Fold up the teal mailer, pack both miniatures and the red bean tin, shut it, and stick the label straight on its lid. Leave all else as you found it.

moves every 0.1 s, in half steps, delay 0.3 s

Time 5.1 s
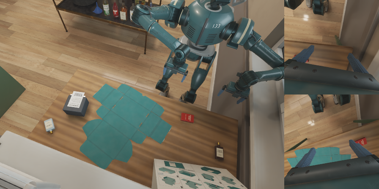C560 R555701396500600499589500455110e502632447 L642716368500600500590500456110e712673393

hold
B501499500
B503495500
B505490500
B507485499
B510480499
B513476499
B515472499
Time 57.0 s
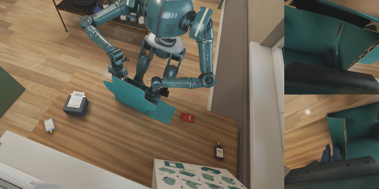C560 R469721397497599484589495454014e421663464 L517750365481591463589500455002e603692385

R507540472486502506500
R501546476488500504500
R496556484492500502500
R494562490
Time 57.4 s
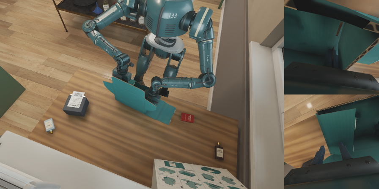C560 R472728391488597478588500453054e427667456 L517750365481591463589500455002e603692385

R494564492e510522500
R494562494
R496540498
R498516500
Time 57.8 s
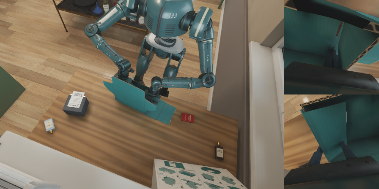C560 R471738388487596474588500453060e428671457 L517750365481591463589500455002e603692385

hold
hold
R490508504502500502460
R480514509502500502460
R476512511500500500460
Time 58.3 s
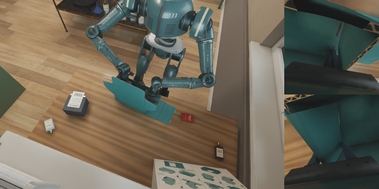C560 R471744388487596474588499453060e430674457 L517750365481591463589500455002e603692385

R480504507500500500460
R488500504500500500462
hold
R496504502
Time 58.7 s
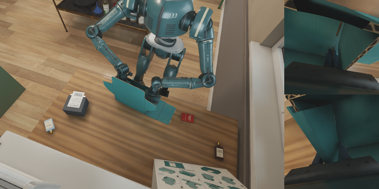C560 R468746389487596474588499453034e428674459 L517750365481591464589500455002e602692385

hold
hold
hold
hold
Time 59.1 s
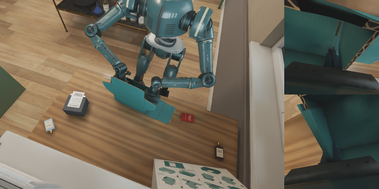C560 R466746390486596474588500453009e428674460 L517750365481591464589501454002e602692385

L500502498500500500500
hold
hold
hold
L500500500500500500500
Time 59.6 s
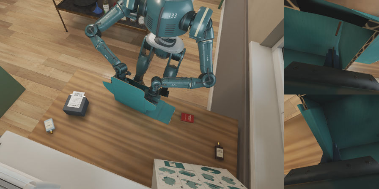C560 R466746390486596474588500453009e428674460 L517750365481591464589501454002e603692385

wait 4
R498508502506504512508 L498502500500500500522
R492512506513508520500
R488524506513508520500
R492536504508504514508 L502496500
R492550504506504510508 L508476514
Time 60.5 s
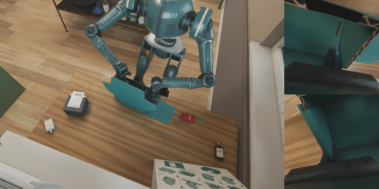C560 R466746390485596475588501453009e428674459 L517750365481591464589500455002e603692385

R492554506506504508508 L515452526500498498500
R494544506 L517432532
R494540506 L515424530
L515424528
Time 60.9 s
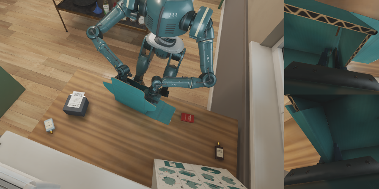C560 R466749390480595477587507451014e430675457 L518747366481591464589501454024e603691385

L515430528
L508456516
Le500490492
hold
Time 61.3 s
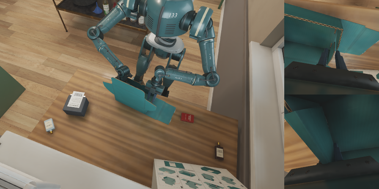C560 R466749390479595479587508451015e431676457 L522731373482591464589500455024e606688383

hold
hold
hold
L496502496
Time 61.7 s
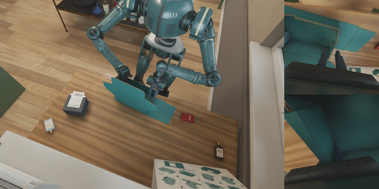C560 R466749390479595479587508451015e431676457 L523726376482591464589500455024e606686382

L494504494
L496504494
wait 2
R500522500498498496490 L527504475512506510476
R504508496492492486500 L557504452525510521500
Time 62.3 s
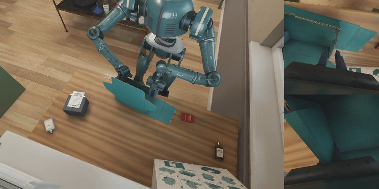C560 R466749390479595479587508451015e431676457 L523726375482591464589500455024e606686382

R504504496492490490493 L574502442531510525500
R500504498496494500495 L574500446531510525500
R500504498496498504495 L572498446529510527500
R500504498496498502495 L572498446529510527500
